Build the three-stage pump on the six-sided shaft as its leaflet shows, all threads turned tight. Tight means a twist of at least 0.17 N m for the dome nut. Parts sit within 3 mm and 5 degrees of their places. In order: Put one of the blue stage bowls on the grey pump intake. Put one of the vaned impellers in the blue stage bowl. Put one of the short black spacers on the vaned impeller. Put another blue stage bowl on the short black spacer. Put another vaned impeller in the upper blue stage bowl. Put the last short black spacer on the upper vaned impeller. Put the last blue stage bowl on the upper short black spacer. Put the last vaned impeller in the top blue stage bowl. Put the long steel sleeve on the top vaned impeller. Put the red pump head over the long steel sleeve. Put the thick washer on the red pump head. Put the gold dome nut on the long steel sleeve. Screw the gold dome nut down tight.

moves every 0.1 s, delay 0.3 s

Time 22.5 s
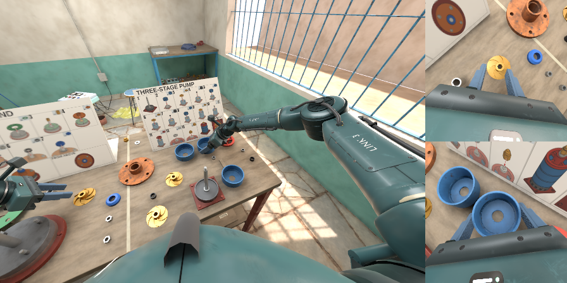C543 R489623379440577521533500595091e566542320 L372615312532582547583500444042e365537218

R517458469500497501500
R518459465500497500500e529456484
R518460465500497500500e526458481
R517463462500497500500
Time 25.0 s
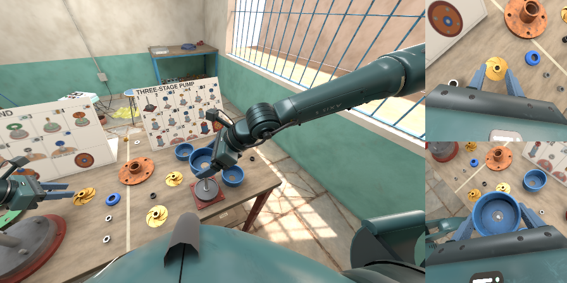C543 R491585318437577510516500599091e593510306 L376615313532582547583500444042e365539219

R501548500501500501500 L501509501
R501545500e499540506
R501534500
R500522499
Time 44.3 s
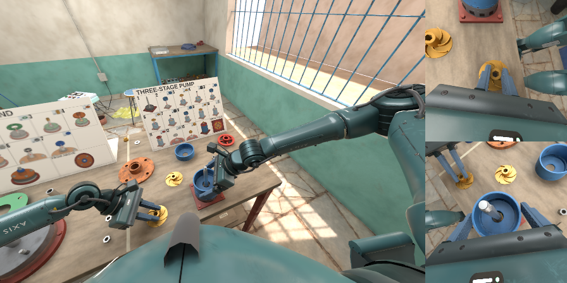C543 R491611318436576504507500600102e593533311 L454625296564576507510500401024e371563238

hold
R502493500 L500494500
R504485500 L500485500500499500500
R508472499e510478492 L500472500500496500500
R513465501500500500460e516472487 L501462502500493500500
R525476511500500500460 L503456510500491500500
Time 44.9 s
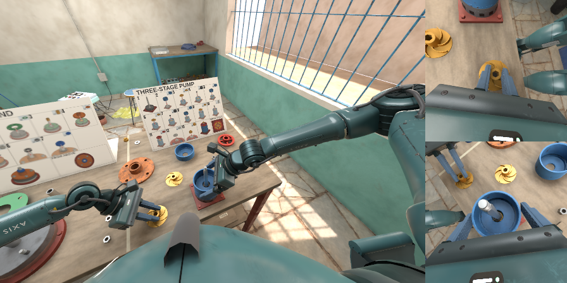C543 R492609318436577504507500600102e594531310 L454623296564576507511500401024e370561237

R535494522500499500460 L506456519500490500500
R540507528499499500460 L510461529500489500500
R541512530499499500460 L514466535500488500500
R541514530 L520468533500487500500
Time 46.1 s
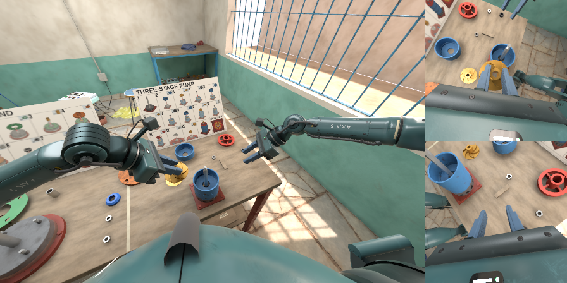C543 R536609348436577504507500600042e616539293 L480581314553577536556501417024e386562272

R515505512e496501505 L516501508500496500500
R507502505500500500500 L507500504
R502500502
hold
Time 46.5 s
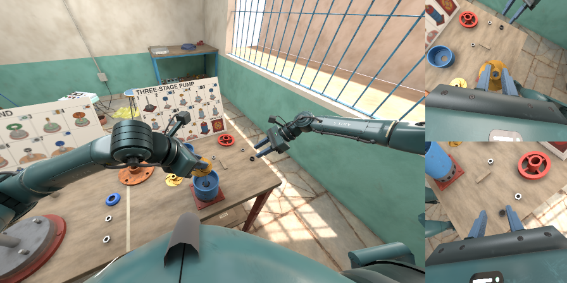C543 R549614358436577505507500600042e614541294 L495581318549577542565500424024e399565283

hold
R496506500 L501505500500501500500
R493513501 L502510501500502500500
R489522502 L501513501e498503497
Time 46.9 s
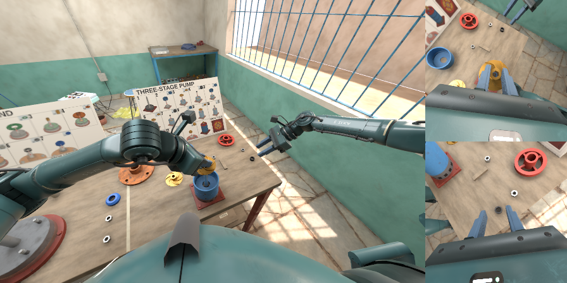C543 R550614359436577505507500600042e614541294 L496581319549576542565500424024e399565283

R487527502 L500515500
R490525501 L500517499
R495517501500500500470 L500520500
R499509501 L500529500
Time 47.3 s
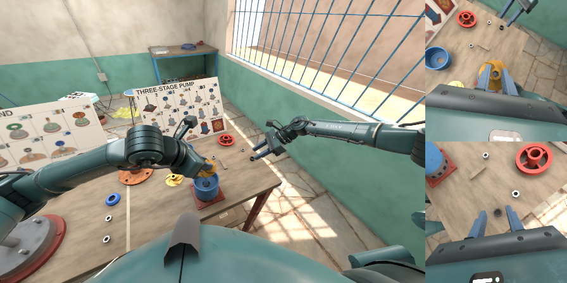C543 R545623360436577504507500600042e611545297 L496586319549577541564500423024e399567282

L500538499
L499537499
L499531499
L500521499
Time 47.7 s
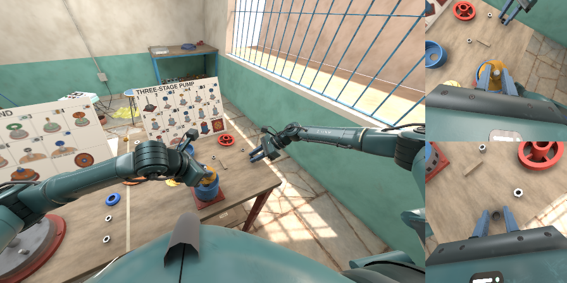C543 R544627360436577504507500600022e609548299 L497599319549577541564500423024e398573277

L500512499499500500510
L500505499
hold
L500501500
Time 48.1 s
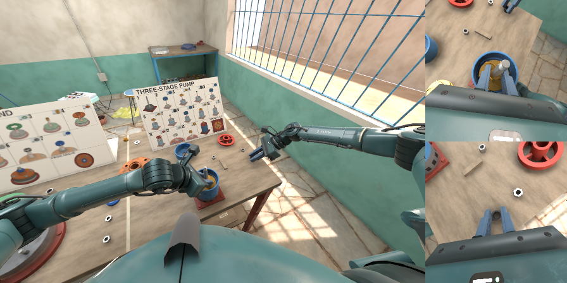C543 R544627360436577504507500600021e609548299 L497609319550576541564500423024e398578273

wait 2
R500493499 L497496498
R499484498500499500500 L494489496
R493474493501498500500 L489477493
R485468487500497500500 L482471493500500501540e483481498
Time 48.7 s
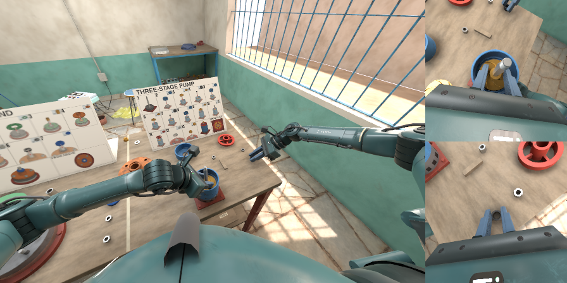C543 R544627360436577504507500600021e609547298 L496609319550576541564500423034e397578273

R477467479500496500500 L474479508500501500540e479478494
R469470472500495500500 L468493525500501500540e478481490
R466472469500495500500e503481499 L465502535500501500540
R466472469500495500500 L466505537500502500540
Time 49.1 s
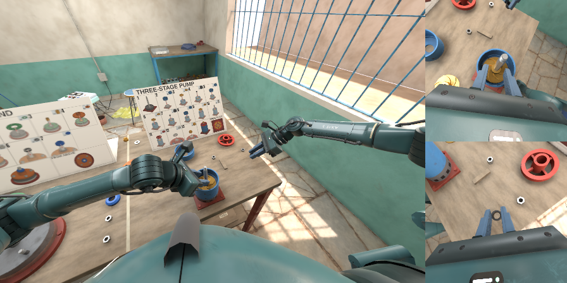C543 R538614355436577502503500600021e612541296 L488599318550577541563500423043e391571272

R466472469500494500500 L467506537500502500540
R466472469499494500500 L467506537500502500536
R466471469500495500500 L467506537
R466472469500495500500 L468507538501501500500
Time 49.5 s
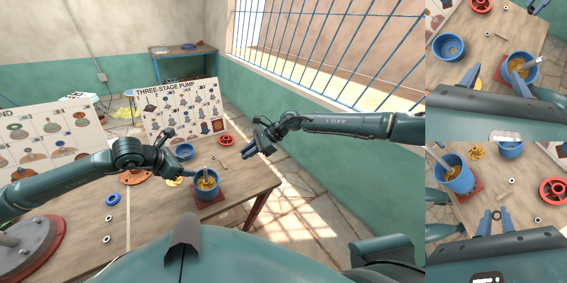C543 R525603342436577498497499600021e613533296 L475601332550577539562500421075e385565268

R466473469500495500500 L474509541501502500500
R465474470500495501500e485481511 L483511542
R463481474500495501500e477482516 L499513539500501500500
R462490479500496500500e473486519 L513513533
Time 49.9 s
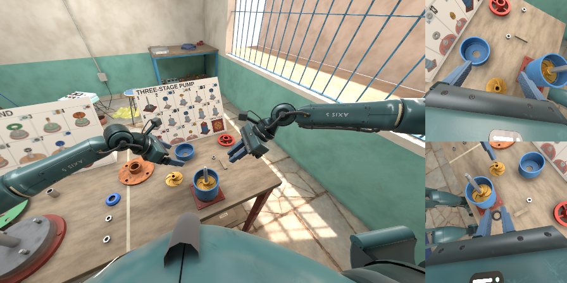C543 R511590329437577493488500599021e609527299 L461604348552577538560500420106e385564270

R470497487500497500500e476492516 L516511523
R481501494 L513507512
R491501498 L507503505
hold
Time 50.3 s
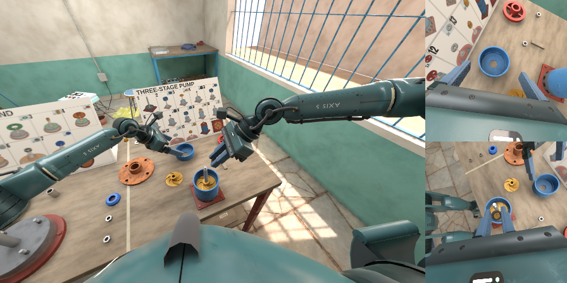C543 R495584318437577489482500598021e599520306 L462609364553576537558499419106e395566279

hold
hold
R500504501 L503504501
R499509501 L506509502
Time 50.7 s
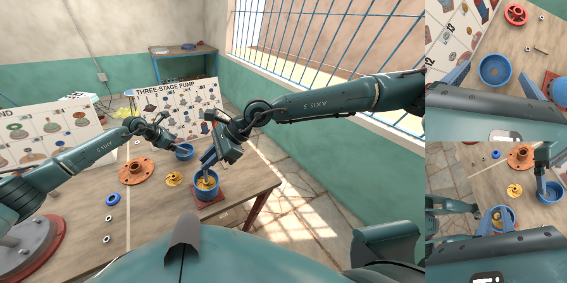C543 R491584317437577488481500598021e597520307 L465610366552576538559500419106e397567281

R499513501 L508516503
R500514500 L509521504
R500515500 L506523504
R500517501 L504521503
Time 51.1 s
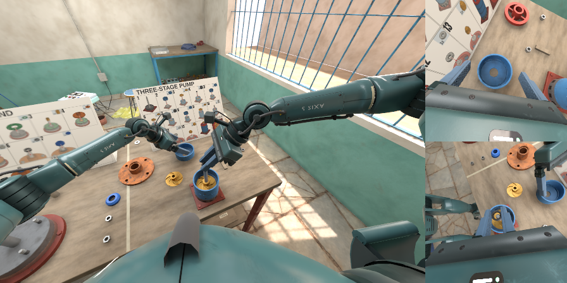C543 R491587317437577488481500598021e596521308 L467614367552576538559500419106e399568282

R500524501 L501518501
R500531500 L501513500501500501476
R500530499e494512505 L500507500
R500524500e495510504 L500502500500500500500
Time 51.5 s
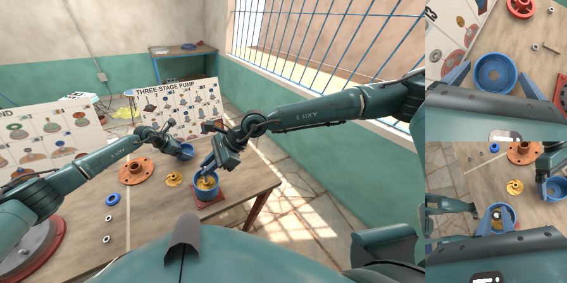C543 R491597317437577488481500598021e595525310 L469623368552576538559500419106e403572282

R500516500e496507503
R500509500500500500511e496505502 L500499500
R500505500e498501501
R500502500
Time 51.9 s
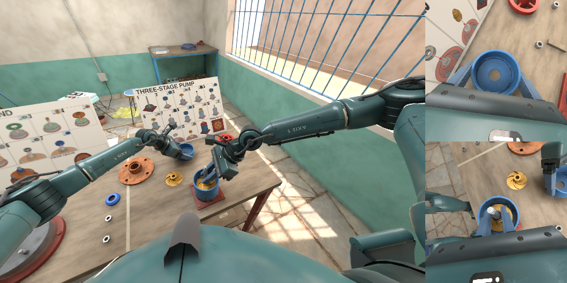C543 R491606317437577488481500598021e593530311 L469625368552577538559500419092e404573282

hold
hold
hold
hold
hold
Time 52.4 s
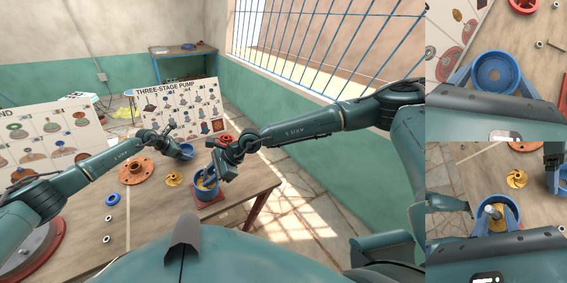C543 R491607317437577488481500598032e592530312 L469625368552577538559500419092e404573282

L500498500
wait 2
R503495500 L500492500
R507488501 L501484499
R514478503 L502472496
R519472508499500500510 L505462490
R518480523 L510458482
R514493538 L515459475
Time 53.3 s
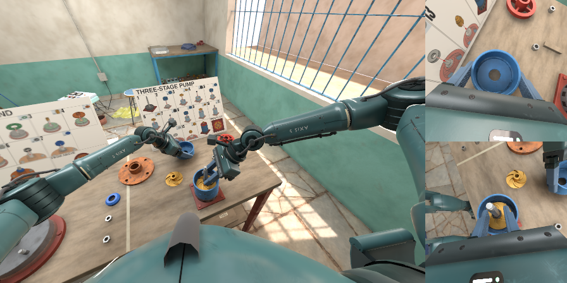C543 R494602318437577488481499598032e596529309 L469618367552577538559500419092e402570282

R511502546500499500500 L516461472
R509506547 L516460472
R508507544500500500500 L516460471
R507506539e487508509 L517460471
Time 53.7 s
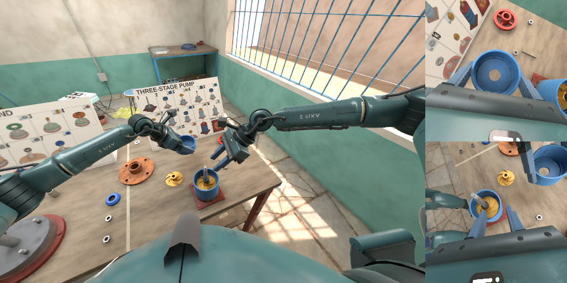C543 R501597333437577488481500598042e600532307 L475601358552577538559501419092e396564281

R505504529e489504507 L519464468
R503503518 L520470465
R502501508 L522481461
R500500502 L524491458
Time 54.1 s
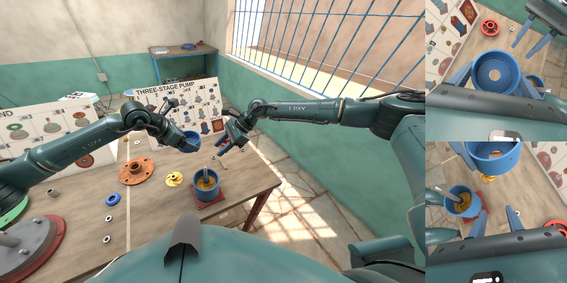C543 R504600349437577487481500598042e594536310 L482585345552577538559501419092e393558281

L524499458
L521503463
L515504474e506503504
L509502483e504500503
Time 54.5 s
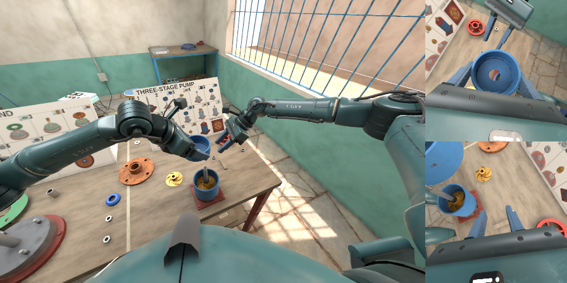C543 R504600352437577488481500598042e594537311 L492580327552577538559501419092e394558282

L505500492
hold
hold
hold
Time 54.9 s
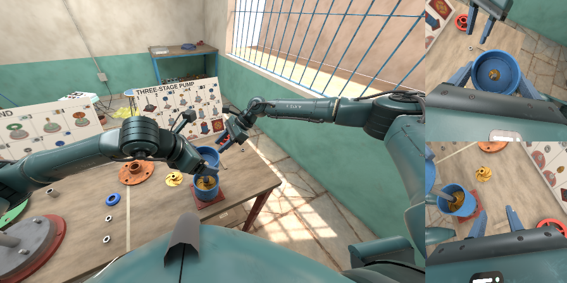C543 R504600352437577488481500598042e594537311 L497581319552577538559501419092e396559284

hold
hold
hold
L499500500
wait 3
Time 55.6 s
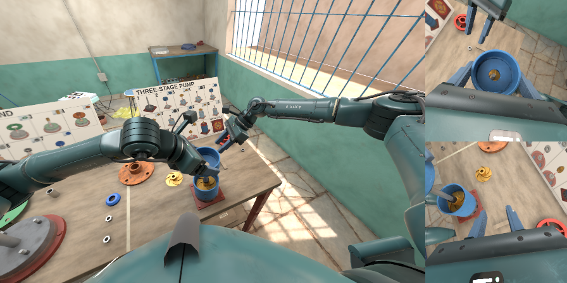C543 R504600352437577488481500598042e594537311 L496582319552577538559500419092e396559284

L500503500
L500509500
L500519500
L500526499
L500532499
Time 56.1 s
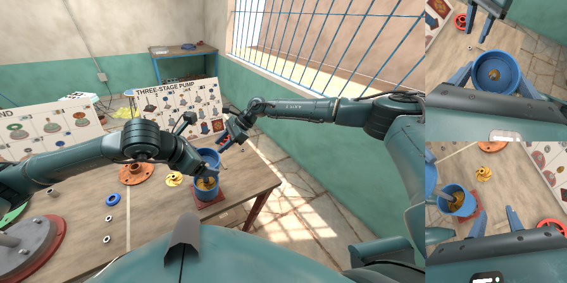C543 R504600352437577488481500598042e594537311 L496584319552577538559500419092e396560283

L499533499
L499525499
L499515499
L500510500
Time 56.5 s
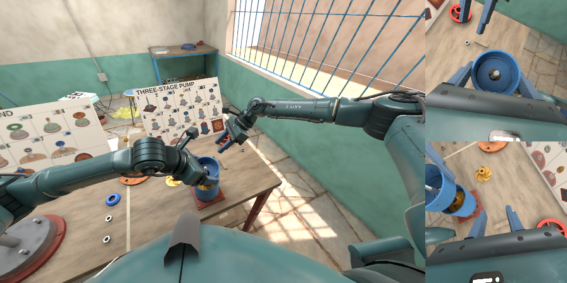C543 R504600352437577488481500598042e594537311 L497597319552577538559500419092e396568279

L500508500500500500510
hold
hold
L500501500
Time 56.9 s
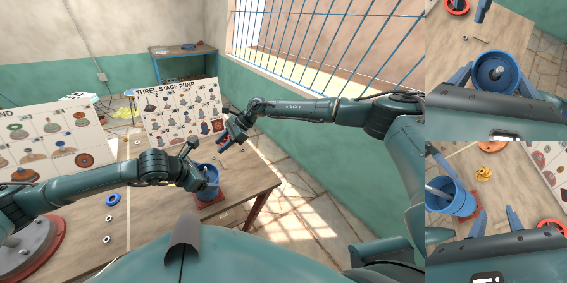C543 R504600352437577488481500598042e594537311 L497603319552576538559500419100e396570277

hold
hold
hold
R494501498500499500500 L497494497
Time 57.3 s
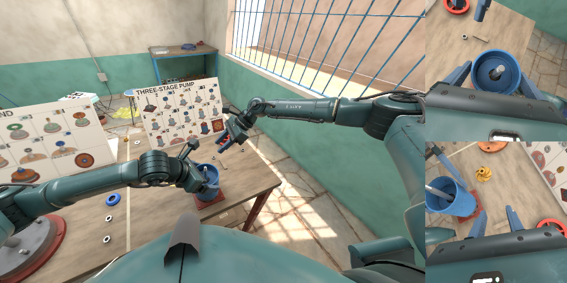C543 R504600352437577488481500598042e594537311 L497603319552576538559500419102e396571277

R487503495500497500500 L493486495
R475506491500493500500 L486473491e485482498
R464509487500490500500 L479466487499500500460
R457511483500488500500 L466471488498500501460
R454512482500486500500 L455483491498500503460
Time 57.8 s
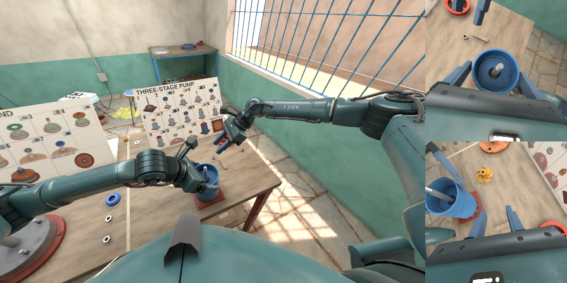C543 R498602349438577485476500597042e589538313 L493597317552576538559500419102e392567277

R453512482500485500500e454510512 L449496495497501505460
R453512482500486500500e452509509 L446505498496501505465
R456512483500488500500 L445509500495500506500
R461510484500489500500 L446510500495500506500
